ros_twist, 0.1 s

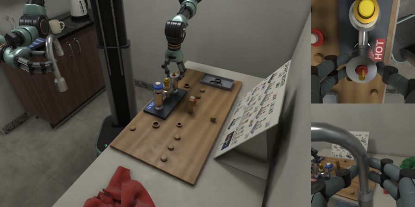R 605 -31 368, 14 97 -17, 99 -15 0, 13, tips 0 -15 144, 12 15 145, -12 14 145. L 302 380 127, 0 0 -100, -48 -88 0, 37, tips 0 27 144, 12 -28 146, -12 -28 146. Base. Camera 1230 348 717, -77 -5 -64, -4 100 -3

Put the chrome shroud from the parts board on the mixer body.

right_twist: {linear: {x: 0.000, y: 0.000, z: 0.000}, angular: {x: 0.00, y: 0.00, z: 0.00}}
right_gripper: {position: 0.000}
right_thumb: {thumb_x: 0.000, thumb_y: 0.000, thumb_z: 0.000}
right_index: {index_x: 0.000, index_y: 0.000, index_z: 0.000}
right_middle: {middle_x: 0.000, middle_y: 0.000, middle_z: 0.000}
left_twist: {linear: {x: 0.006, y: 0.004, z: 0.104}, angular: {x: 0.00, y: 0.00, z: 0.00}}
left_gripper: {position: 0.041}
left_thumb: {thumb_x: 0.000, thumb_y: 0.016, thumb_z: 0.001}
left_index: {index_x: 0.000, index_y: -0.018, index_z: 0.001}
left_middle: {middle_x: 0.000, middle_y: -0.018, middle_z: 0.001}
cmd_vel: {linear: {x: 0.000, y: 0.000}, angular: {z: 0.00}}
